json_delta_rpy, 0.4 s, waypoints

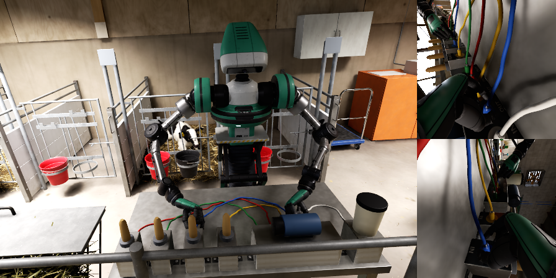R 533 -253 50, 76 10 -64, -1 99 14, 13, tips 16 27 124, 16 67 126, 6 43 70, -10 41 63, -22 40 57. L 531 158 50, 77 10 -63, 0 99 15, 14, tips 14 -26 124, 15 -67 125, 6 -44 70, -10 -42 62, -22 -40 56. Base. Camera 1268 -178 771, -91 -1 -41, 2 100 -5

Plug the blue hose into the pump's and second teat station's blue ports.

{"right": {"position": {"x": 0.9, "y": -1.0, "z": -0.3}, "grip": 0.02, "thumb": {"thumb_x": -0.5, "thumb_y": 7.3, "thumb_z": 0.0}, "index": {"index_x": 0.0, "index_y": -8.1, "index_z": -0.6}, "middle": {"middle_x": 0.2, "middle_y": -0.2, "middle_z": 4.7}, "ring": {"ring_x": 0.0, "ring_y": -1.1, "ring_z": 3.2}, "little": {"little_x": 0.1, "little_y": -1.0, "little_z": 2.3}}, "left": {"position": {"x": -0.3, "y": 0.1, "z": 2.9}, "rotation": {"roll": 0.0, "pitch": 0.5, "yaw": 0.0}, "grip": 0.07, "thumb": {"thumb_x": 1.3, "thumb_y": -4.7, "thumb_z": 0.0}, "index": {"index_x": 0.1, "index_y": 4.2, "index_z": 0.1}, "middle": {"middle_x": 0.2, "middle_y": 0.2, "middle_z": 3.9}, "ring": {"ring_x": 0.0, "ring_y": 1.4, "ring_z": 3.7}, "little": {"little_x": 1.1, "little_y": 1.5, "little_z": 3.7}}, "base": {"forward": 0.1, "left": 0.0, "turn_left": 0.0}}
